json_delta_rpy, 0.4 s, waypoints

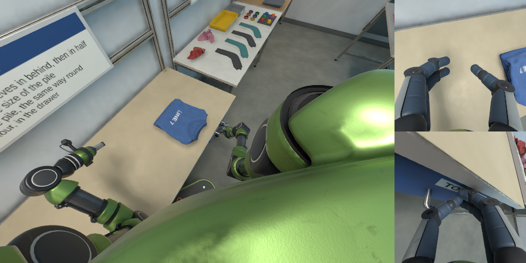R 479 -434 747, 84 3 -55, 48 -53 70, 0, tips 0 -4 145, 12 4 146, -12 5 147. L 480 316 1108, 61 8 -79, 21 -98 6, 39, tips 0 29 146, 12 -27 146, -12 -27 147. Base. Head -26 63. Camera 88 -29 1695, 41 -20 -89, -43 -90 0

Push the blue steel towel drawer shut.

{"right": {"position": {"x": 0.6, "y": 0.7, "z": -0.2}, "rotation": {"roll": 0.1, "pitch": 0.0, "yaw": -0.1}, "thumb": {"thumb_x": 0.0, "thumb_y": 1.7, "thumb_z": -0.6}, "index": {"index_x": 0.0, "index_y": -0.5, "index_z": 0.3}, "middle": {"middle_x": 0.0, "middle_y": -1.5, "middle_z": -0.3}}, "left": {"position": {"x": 0.2, "y": -0.1, "z": -0.1}, "rotation": {"roll": -0.1, "pitch": 0.0, "yaw": 0.0}, "thumb": {"thumb_x": 0.0, "thumb_y": 0.5, "thumb_z": -0.2}, "index": {"index_x": 0.0, "index_y": -0.5, "index_z": 0.1}, "middle": {"middle_x": 0.0, "middle_y": 0.4, "middle_z": 0.0}}, "base": {"forward": -0.1, "left": -0.1, "turn_left": 0.0}, "head": {"pan": 0.1, "tilt": 0.0}}
